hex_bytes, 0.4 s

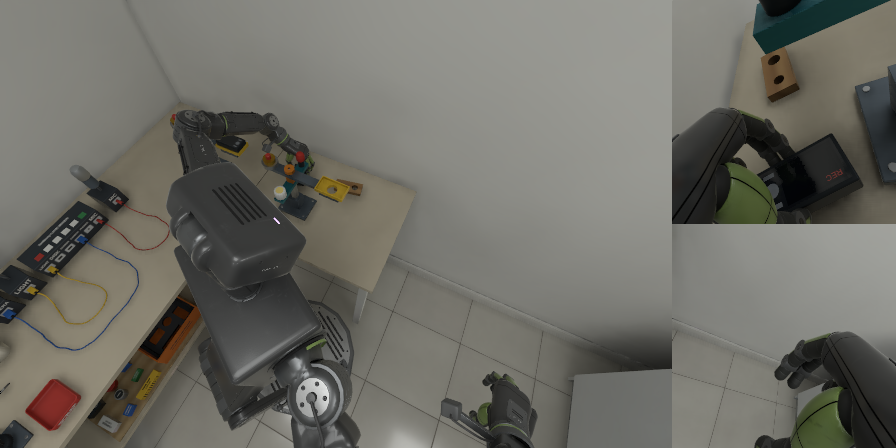R 293 713 -19, 0 100 0, 66 0 75, 53, tips 15 13 124, 24 81 125, 6 81 125, -10 40 66, -21 39 60. L -153 973 779, -2 99 -14, -99 0 13, 44, tips 15 -16 124, 24 -75 125, 6 -75 125, -10 -40 63, -21 -39 57. Base. Camera 1017, -1 88 48, 100 1 0

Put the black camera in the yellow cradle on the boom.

80080080080080080070E80080080080080080080080080080080080080080080082C7FE6C18017F5891B248008008007F58157FB7F88167FD8018017CA8077FF7E2800800800
